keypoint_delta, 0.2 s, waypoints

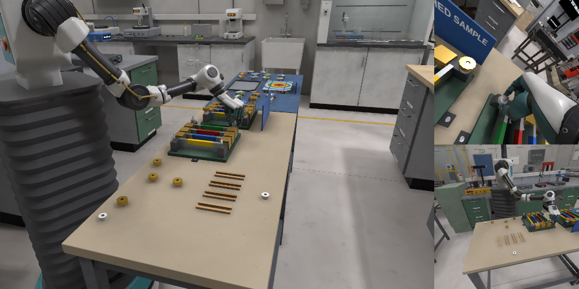R 66 463 1181, 1 100 -1, 95 -1 -31, 8, tips 16 30 124, 15 61 125, 7 45 64, -10 43 57, -22 41 52. Base. Camera 1381, -1 43 90, 100 1 0

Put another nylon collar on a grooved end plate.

R500502500495499501504499498t500498500i500501500m500500501r500499500l500500501 B500500500
